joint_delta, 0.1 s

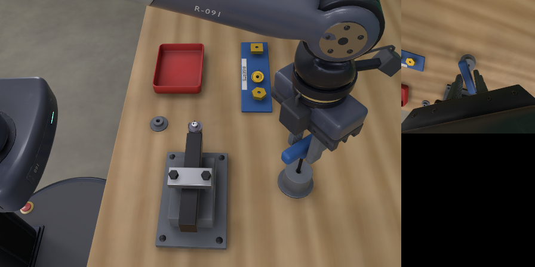R joints 8 51 54 -1 73 140, 641 -82 114, 3 -2 -100, 54 -84 3, 28. Torso joints 526. Base. Camera 516 -365 559, -5 57 -82, 100 0 -6

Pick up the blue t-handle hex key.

R499508515496473503500 B500500500
